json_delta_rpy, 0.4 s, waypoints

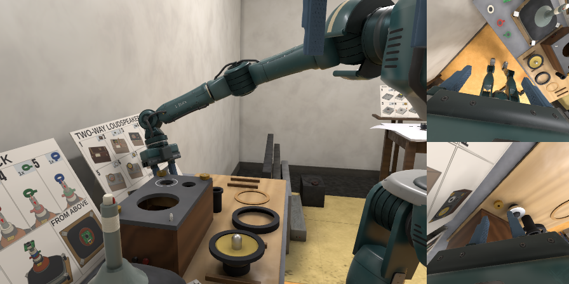R 433 -523 79, -14 36 -92, -94 -33 2, 40. L 401 113 444, 0 0 -100, 0 -100 0, 110. Base. Camera 630 328 417, -36 -90 -23, -93 38 -1

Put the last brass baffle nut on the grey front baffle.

{"right": {"position": {"x": 0.3, "y": -1.5, "z": -24.5}, "rotation": {"roll": 0.5, "pitch": -1.4, "yaw": 3.5}}, "left": {"position": {"x": -0.1, "y": 0.2, "z": 0.0}}}
